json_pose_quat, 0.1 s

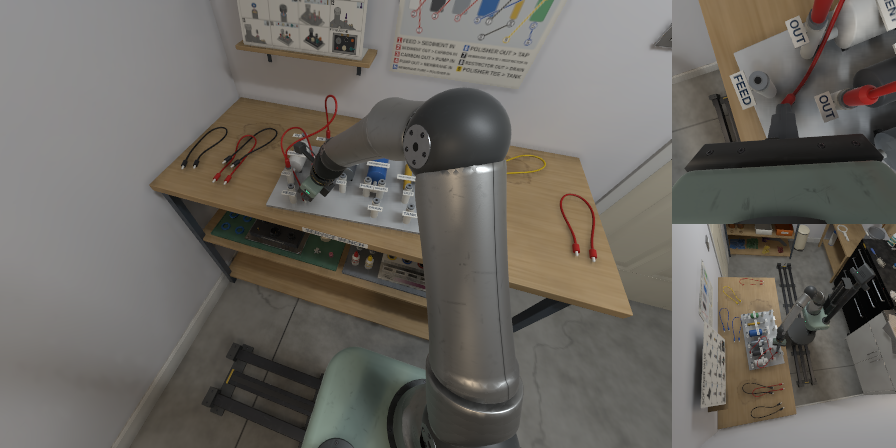R 486 429 835, 9 46 -88, 98 -20 -1, 0. Base. Camera 0 172 1423, 56 19 -80, 32 -95 0
{"arm": {"position": [0.486, 0.429, 0.835], "rotation": [0.156, -0.752, -0.613, -0.187], "gripper": 0.000}, "base": [0.000, 0.000, 0.000]}

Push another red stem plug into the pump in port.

{"arm": {"position": [0.489, 0.432, 0.826], "rotation": [0.154, -0.754, -0.610, -0.191]}}
